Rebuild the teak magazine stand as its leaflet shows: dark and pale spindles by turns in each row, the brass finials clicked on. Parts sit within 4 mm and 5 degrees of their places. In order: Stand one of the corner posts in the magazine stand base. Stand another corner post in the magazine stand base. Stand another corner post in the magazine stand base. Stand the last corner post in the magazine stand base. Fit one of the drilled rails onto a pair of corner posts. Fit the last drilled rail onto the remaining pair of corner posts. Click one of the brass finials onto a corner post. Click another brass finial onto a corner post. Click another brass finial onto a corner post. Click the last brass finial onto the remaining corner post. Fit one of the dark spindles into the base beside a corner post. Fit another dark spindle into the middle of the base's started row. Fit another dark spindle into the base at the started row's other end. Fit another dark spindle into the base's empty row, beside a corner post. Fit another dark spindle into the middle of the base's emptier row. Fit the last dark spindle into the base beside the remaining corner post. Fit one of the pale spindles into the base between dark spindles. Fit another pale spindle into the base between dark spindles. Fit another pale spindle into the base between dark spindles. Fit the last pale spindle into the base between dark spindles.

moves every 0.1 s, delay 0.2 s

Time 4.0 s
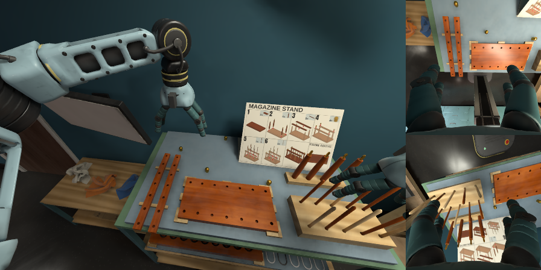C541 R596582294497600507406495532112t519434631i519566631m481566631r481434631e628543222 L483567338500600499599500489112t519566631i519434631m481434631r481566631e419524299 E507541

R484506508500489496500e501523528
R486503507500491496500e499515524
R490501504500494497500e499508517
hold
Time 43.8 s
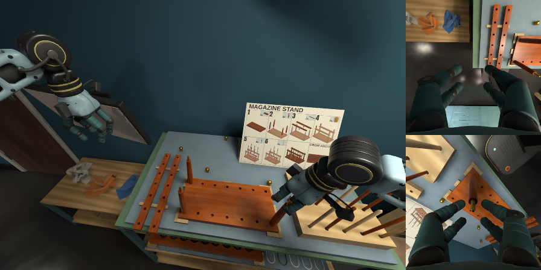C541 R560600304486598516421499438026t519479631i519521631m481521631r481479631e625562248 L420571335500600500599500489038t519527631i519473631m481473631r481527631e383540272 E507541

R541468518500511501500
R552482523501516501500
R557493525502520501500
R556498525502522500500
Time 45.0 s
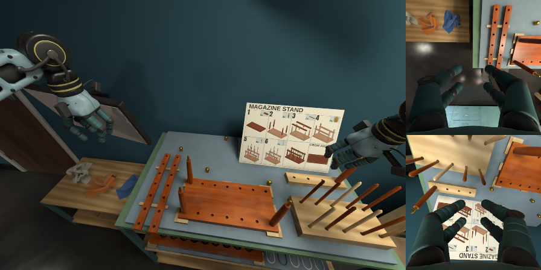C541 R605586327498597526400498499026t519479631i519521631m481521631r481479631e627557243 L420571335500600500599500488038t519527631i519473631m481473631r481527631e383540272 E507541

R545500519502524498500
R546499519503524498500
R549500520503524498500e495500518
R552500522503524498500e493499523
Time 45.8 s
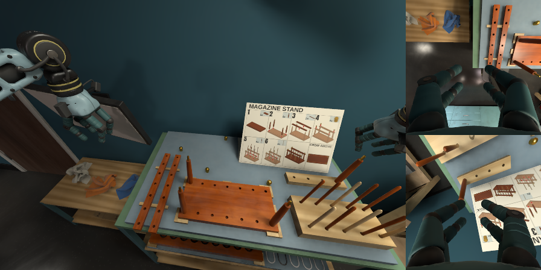C541 R639587342514596525415499552026t519479631i519521631m481521631r481479631e623558256 L420571335500600500599500488038t519527631i519473631m481473631r481527631e383540272 E507541

R524546510501505498500
R512551504
R503544500
R500532499
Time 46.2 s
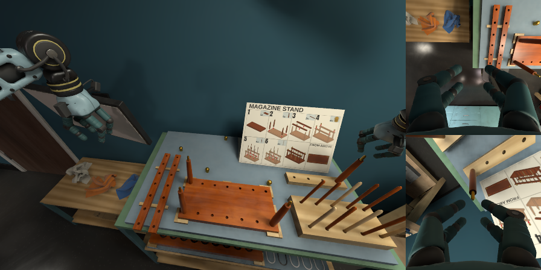C541 R650598347517596524420499560026t519479631i519521631m481521631r481479631e620559261 L420571335500600500599500488038t519527631i519473631m481473631r481527631e383540272 E507541

R499519499
R499510499
hold
R499501499
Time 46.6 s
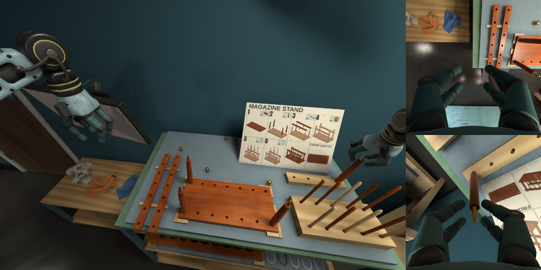C541 R650609347518595525420500560026t519479631i519521631m481521631r481479631e620564260 L420571335500600500599500489038t519527631i519473631m481473631r481527631e383540272 E507541

hold
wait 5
R499498499t500510500i500495500m500490500r500510500
R498498499
Rt500504500i500495500m500496500r500505500
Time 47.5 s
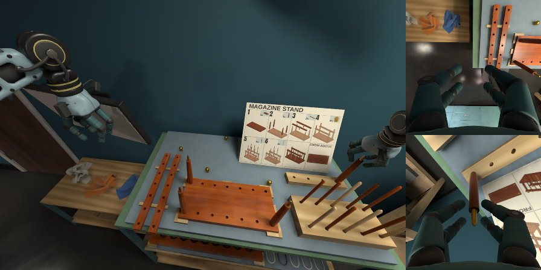C541 R650610347518595525420500560026t519479631i519521631m481521631r481479631e620564260 L420571335500600500599500488038t519527631i519473631m481473631r481527631e383540272 E507541

Rt500503500i500495500m500496500r500504500
Rt500504498i500492497m500494497r500506497
Rt500514494i500480491m500481491r500519491
Rt500521489i500469483m500471483r500529483
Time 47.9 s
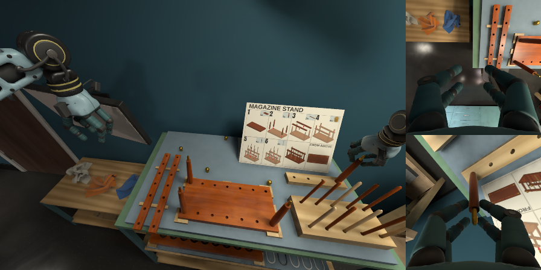C541 R650609347518595525420500560015t519486631i519517631m481513631r481487631e620564259 L420571335500600500599500488038t519527631i519473631m481473631r481527631e383540272 E507541

Rt500522488i500468481m500474483r500526483
Rt500522489m500477485r500524485
R500498499i500468481r500523485
R500492499t500519491i500471484m500480488r500520488
R499484499t500513495i500479491m500488494r500512494
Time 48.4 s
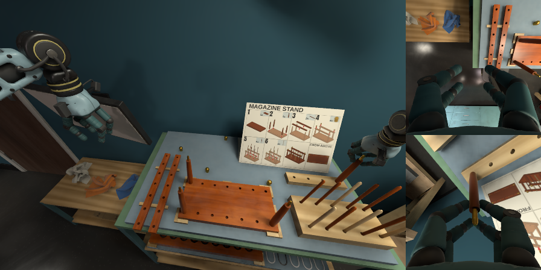C541 R650609347518595525420500560011t519488630i519515631m481505627r481495627e620564259 L420571335500600500599500488038t519527631i519473631m481473631r481527631e383540272 E507541

R497469499t500509497i500485494m500493497r500507497
R492458498
R481456496500498500500
R468463495500494500500t500513495i500481492m500489495r500511495
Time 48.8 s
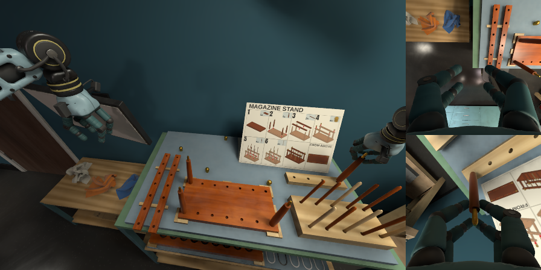C541 R649603347518595525420500560012t519487630i519516631m481506628r481494628e620561260 L420571335500600500599500489038t519527631i519473631m481473631r481527631e383540272 E507541

R453477493500488500500t500515494i500478490m500486493r500514493
R442489492500483501500t500517492i500475487m500483490r500517490
R438497492500479501500t500518491i500472485m500481488r500519488e505501489
R439500492500477501500t500520490i500470483m500479486r500521486e504500491
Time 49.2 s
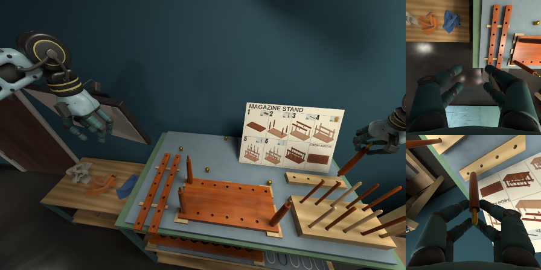C541 R638591346517595527415500553012t519488630i519516631m481505628r481494628e622560256 L420571335500600500599500489038t519527631i519473631m481473631r481527631e383540272 E507541

R442501492499476501500i500469483m500478486r500522486
R444501492499475502500t500520490i500469482
R446501493499475502500
R448501493500476502500
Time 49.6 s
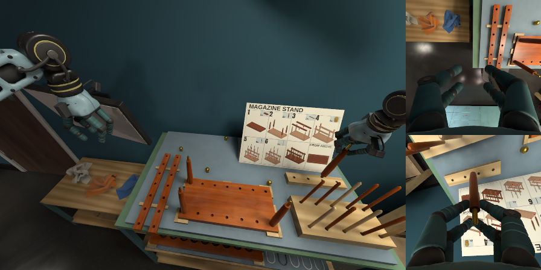C541 R617591343509595530404500529011t519488630i519516631m481505628r481495628e623560254 L420571335500600500599500489038t519527631i519473631m481473631r481527631e383540272 E507541

R447501493500476502500
R446501492500476502500
R444500491499476501500
R441500491499476501500
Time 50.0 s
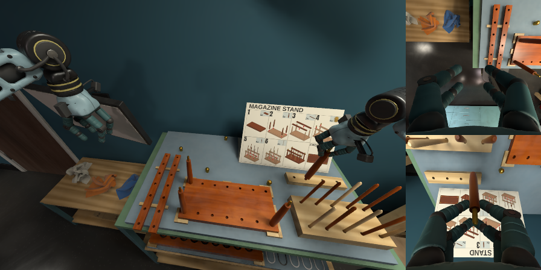C541 R599592341499595531400499500011t519488630i519516631m481505628r481495628e623561254 L420571335500600500599500489038t519527631i519473631m481473631r481527631e383540272 E507541

R438501491499477501500
R438504491500479501500e490504519
R446513491500484501500
R459521492500489501500
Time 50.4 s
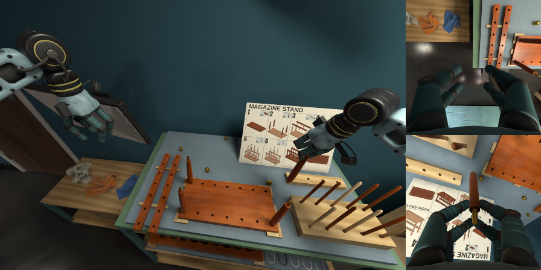C541 R581592338492595530403499476011t519488630i519516631m481505628r481495628e621563258 L420571335500600500599500488038t519527631i519473631m481473631r481527631e383540272 E507541

R475525494
R487523497
R495517498
R499511498t500515493i500476488m500485491r500515491
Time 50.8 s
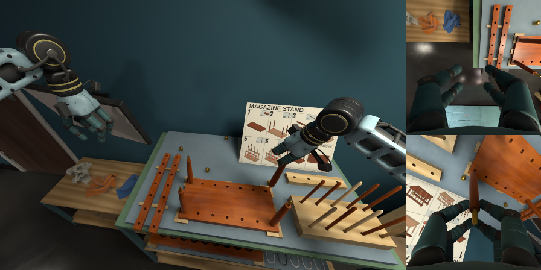C541 R565599336487595528408499461011t519488630i519516631m481505628r481495628e619566262 L420571335500600500599500488038t519527631i519473631m481473631r481527631e383540272 E507541

Rt500509497i500485494m500494497r500506497
R500501499
Rt500509497
Ri500485494
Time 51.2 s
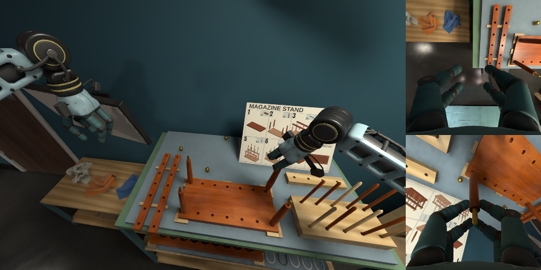C541 R564603335486595528408498461012t519488630i519516631m481505628r481494628e618567262 L420571335500600500599500488038t519527631i519473631m481473631r481527631e383540272 E507541

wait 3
R501499499
hold
hold
R501500499t500509496i500486494m500494497r500506497
hold
hold
